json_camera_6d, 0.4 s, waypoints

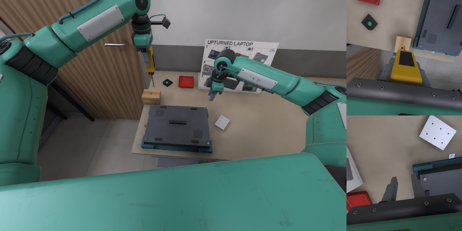R 211 -107 646, 0 55 83, -7 83 -55, 31. L -113 -248 534, 2 57 82, -6 82 -57, 42. Base. Camera 572, 0 -56 -83
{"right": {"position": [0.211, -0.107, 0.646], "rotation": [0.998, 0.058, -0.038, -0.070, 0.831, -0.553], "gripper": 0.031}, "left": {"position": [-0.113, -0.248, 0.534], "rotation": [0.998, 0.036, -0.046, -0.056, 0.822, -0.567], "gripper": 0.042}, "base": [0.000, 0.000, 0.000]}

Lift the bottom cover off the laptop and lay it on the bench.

{"right": {"position": [0.113, -0.048, 0.606], "rotation": [0.997, 0.066, -0.043, -0.079, 0.825, -0.560], "gripper": 0.031}, "left": {"position": [-0.113, -0.253, 0.534], "rotation": [0.998, 0.036, -0.045, -0.055, 0.825, -0.563], "gripper": 0.032}, "base": [0.000, 0.000, 0.000]}
